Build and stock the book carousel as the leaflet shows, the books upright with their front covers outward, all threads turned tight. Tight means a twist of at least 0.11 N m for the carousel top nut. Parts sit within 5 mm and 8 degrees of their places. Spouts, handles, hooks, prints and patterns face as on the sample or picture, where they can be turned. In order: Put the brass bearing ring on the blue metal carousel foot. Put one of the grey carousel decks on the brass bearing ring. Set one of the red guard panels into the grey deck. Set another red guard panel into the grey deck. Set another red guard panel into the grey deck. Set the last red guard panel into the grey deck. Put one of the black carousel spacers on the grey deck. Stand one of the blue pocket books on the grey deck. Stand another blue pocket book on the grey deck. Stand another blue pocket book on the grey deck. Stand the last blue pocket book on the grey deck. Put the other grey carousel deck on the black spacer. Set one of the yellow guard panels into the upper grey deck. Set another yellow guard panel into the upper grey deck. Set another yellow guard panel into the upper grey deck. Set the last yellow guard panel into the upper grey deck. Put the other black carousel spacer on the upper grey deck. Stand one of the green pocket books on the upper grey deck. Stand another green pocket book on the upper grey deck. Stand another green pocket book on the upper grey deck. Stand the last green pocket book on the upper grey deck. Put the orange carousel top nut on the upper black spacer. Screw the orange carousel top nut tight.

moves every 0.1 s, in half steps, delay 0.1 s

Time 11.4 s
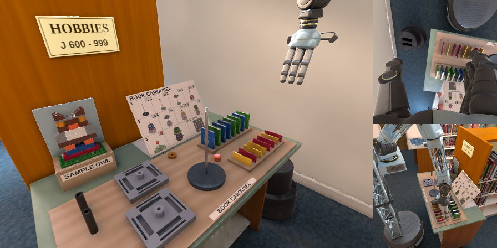C526 R619545450500600501433500426152t500408676i530590678m500590678r470590678e626367408

hold
Ri500503499r500503499
Ri500513494r500513494
Ri500520490r500520490
Ri500528483r500528483
Ri500522485r500522485
Ri500512491r500512491
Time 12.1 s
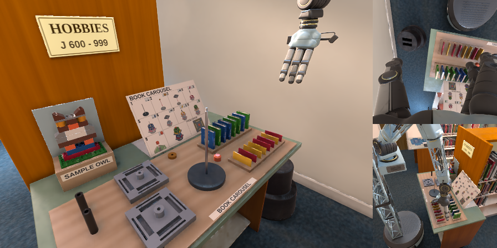C526 R619545450500600501433500426152t500407676i530615665m500590678r470615665e626367408

Ri500506494r500506494
hold
hold
R488498498500508500500t500504500m500497500
R469496493500520500500t500507500m500493500
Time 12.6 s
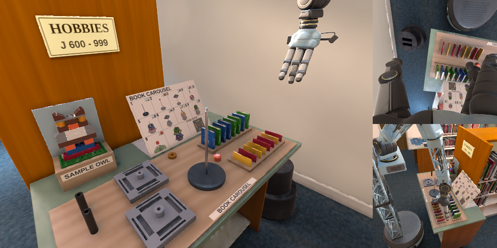C526 R619545450500600501433500426152t500407676i530620661m500590678r470620661e626367409

R443494489500538500500t500510500m500490500
R420490483498554501500t500511500m500490500
R403488479498566501500t500510499m500490499
R396486478499572503500t500508499m500490499
R393488477499574503500t500506499m500489499
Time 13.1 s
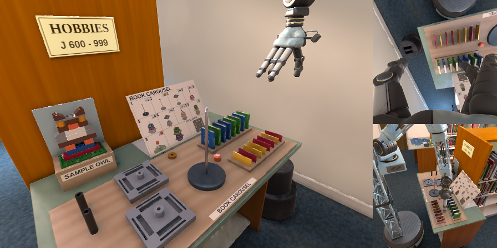C526 R601542446499600500408499462129t500422676i530619662m500575678r470619662e610364409

R394486479499574503500t500506500m500489500
R393488477498574501500t500507500m500489500
R393488477500574500500t500508500m500489500
R391488478501572502500t500508500m500489500
R395486476501570502500t500509500m500489500
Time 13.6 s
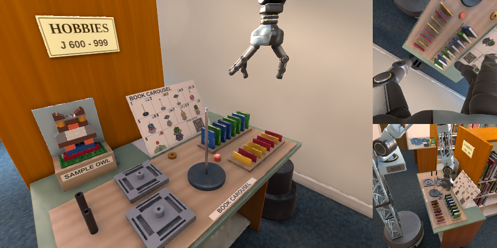C526 R574539441498600502404498528104t500431676i530619662m500558678r470619662e584360405

R402488478499568503500t500509500m500488498e400492463
R405488480501564502500t500509500m500488493e403494460
R408490482501562502500t500509500m500488488
R412490480501562502500t500509500m500490485e418496458
R412490480501562502500t500509500m500496493e425498455
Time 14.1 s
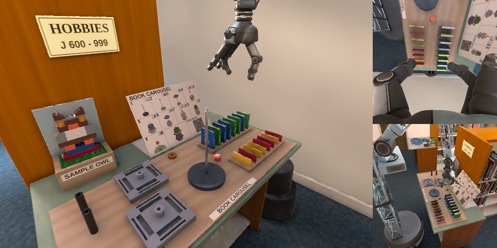C526 R549536436498600504437496577073t500443676i530619662m500539669r470619662e559358395

R413488482502560499500t500509496m500498494e429498453
R410488481502560499500t500510491m500499497e430500451
R413488482502562499500t500511486e430502451
R414490481500560500500t500511487m500498499e431506448
R415490483502560499500t500511496i500503497m500490497r500503497e436508449
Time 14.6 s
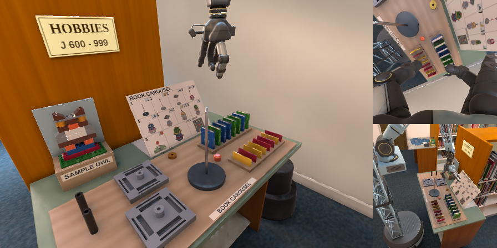C526 R527533431500600506487494599052t500459666i530619662m500534660r470619662e540357383

R415490483502558499500t500498500i500506495m500501500r500506495e440508449
R417490482502558499500t500499498m500502501e437512446
R419490481502558499500i500505496r500505496
R414490481502558499500t500500497i500503497r500503497
R414490481502558499500m500501500
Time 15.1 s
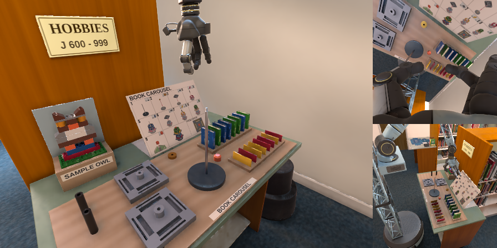C526 R505531426503600506539493592047t500463659i530624658m500534660r470624658e523360368

R413490482502562499500t500500499
R411490483502564499500
R422492484501554497500
R441494488501540497500
R467496494502524499500
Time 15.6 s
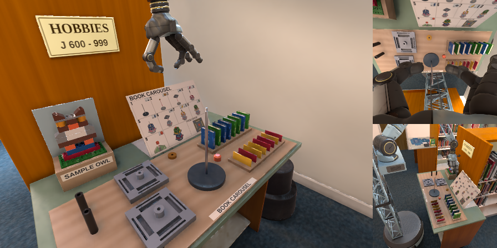C526 R484528422507600505579492561048t500463658i530625657m500534660r470625657e505369350

hold
hold
hold
hold
R500500500
R500504500
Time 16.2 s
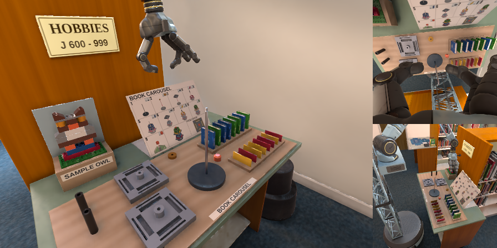C526 R481528422507600505583491555048t500463658i530625657m500534660r470625657e502371347

R500512500e499514498
R500520500e499522498
R500528500e501530497
R500532500e500534500
R502542499e498542501
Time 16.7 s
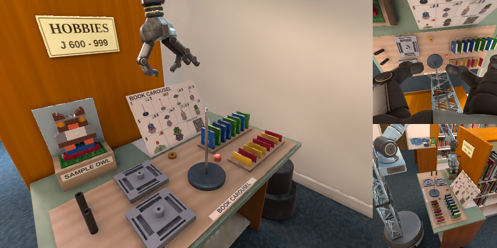C526 R481532422507600505583491555048t500463658i530625657m500534660r470625657e502375346

R500548500e497546503
R500554500e498550505
R500550500e499548503
R500544500e500544500
R500540500e502542499
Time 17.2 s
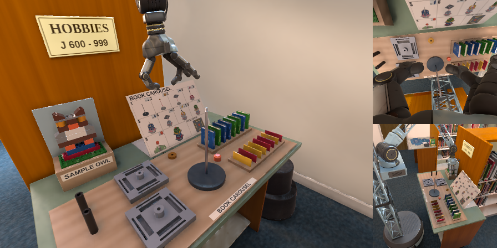C526 R481544422507600505583491555048t500463658i530625657m500534660r470625657e502387347

R500544500e500544500
R502546499e500546500
R502546499e500546500
R500544500e500546500
R500542500e500544500
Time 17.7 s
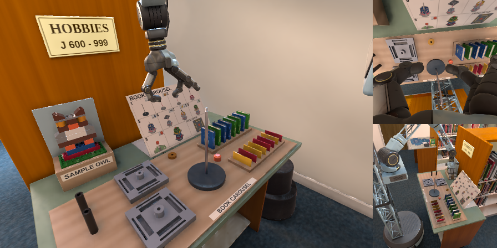C526 R481555422507600505583491555048t500463658i530625657m500534660r470625657e502398347

R500544500e501544502
R500544500e500544500
R500542500e500544500
R500544500e500544500
R502544499e500544500
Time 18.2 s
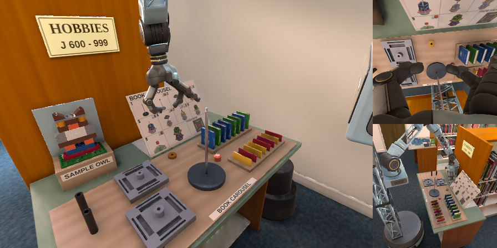C526 R481567422507600505583491555048t500463658i530625657m500534660r470625657e502409347

R503542501e500544500
R500542500e500544500
R500542500e500544500
R500546500e500544500
R500542500e500544500
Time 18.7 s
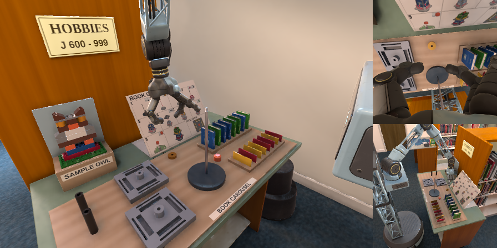C526 R481578421507600505583491555048t500463658i530625657m500534660r470625657e502421347

R500544500e500544500
R500544500e500544500
R500546500e501544502
R500542500e500544500
R500540500e500542500
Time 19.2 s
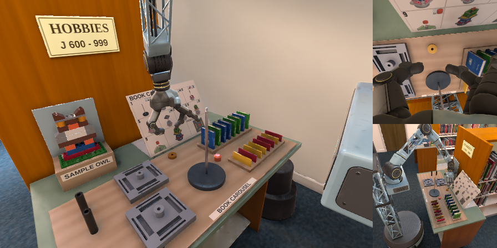C526 R481590421507600505583491555048t500463658i530625657m500534660r470625657e502432347

R500540500e500542500
R500542500e500542500
R503542501e500542500
R502542499e500542500
R500542500e500542500
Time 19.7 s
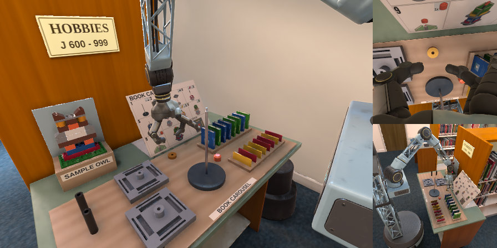C526 R481601422507600505583491555048t500463658i530625657m500534660r470625657e502443347

R500542500e500542500
R500538500e502540499
R500532500e503536497
R500524500e505530496
R500516500e503520497
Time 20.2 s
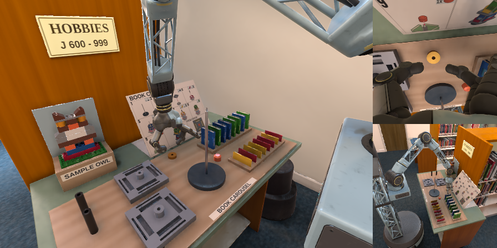C526 R481610422507600505583491555048t500463658i530625657m500534660r470625657e502453347

hold
hold
hold
hold
hold
hold
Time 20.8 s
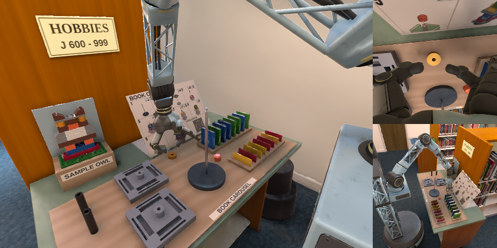C526 R481613422507600505583491555048t500463658i530625657m500534660r470625657e502456346

R500504500
R501510502
R501512502
R501512502
R500512500
R500512500
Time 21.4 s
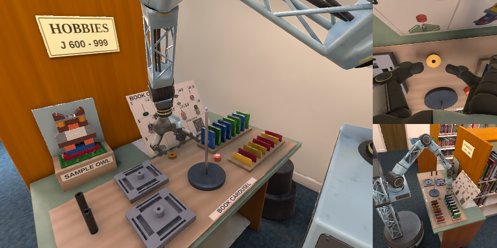C526 R481615422507600505583491555048t500463658i530625657m500534660r470625657e502457347

R500512500
R500512500
R500512500
R501512502
R501512502
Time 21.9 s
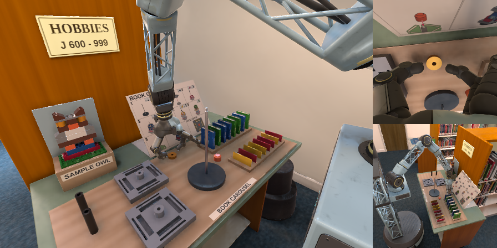C526 R481618422507600505583491555048t500463658i530625657m500534660r470625657e501459348

R500512500
R500512500
R500512500
R500512500
R500510500
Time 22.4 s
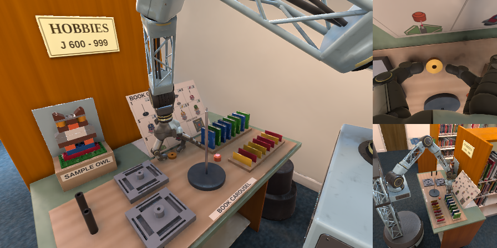C526 R481621422507600505583491555048t500463658i530625657m500534660r470625657e500461350

R500510500
R500512500
R500498500
hold
hold
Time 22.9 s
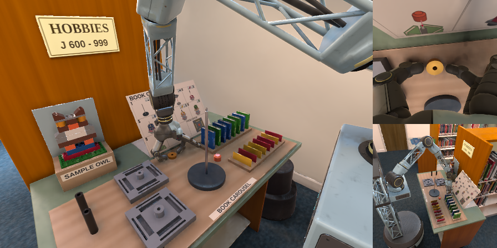C526 R480622422507600505583492555048t500463658i530625657m500534660r470625657e500462351

R502502499
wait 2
Rt500502500m500498500
Rt500505500m500495500
Rt500509500m500491500
Rt500510500m500489500
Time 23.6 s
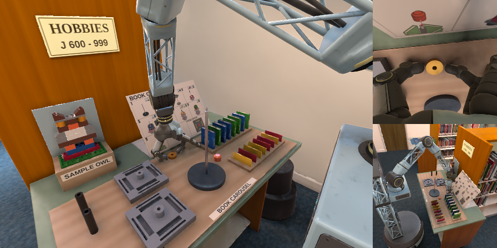C526 R481622422507600505583491555043t500465658i530625657m500531660r470625657e499462350

Rt500506500m500495500
Rt500500499m500499499
Rt500505497i500496504m500489495r500496504
Rt500511494i500493506m500480490r500493506
Rt500514493i500493506m500476487r500493506
Ri500492506m500478488r500492506
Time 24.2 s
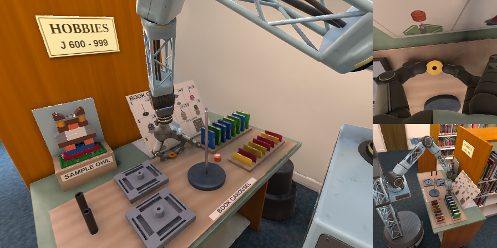C526 R481622422507600505583491555032t500470658i530622659m500526660r470622659e499462350

Rt500516493i500492506m500477489r500492506
Ri500492506r500492506
Ri500492505r500492505
R500498500i500492505r500492505
R500486500i500492505r500492505
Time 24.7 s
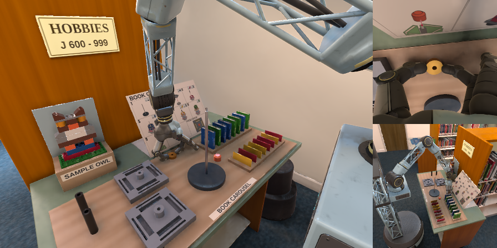C526 R481622422507600505583491555031t500471658i530610668m500525659r470610668e499462350

R502470499i500492505r500492505
R505448496
R511428489500502500500
R521410476500506500500
R530402462499510498500
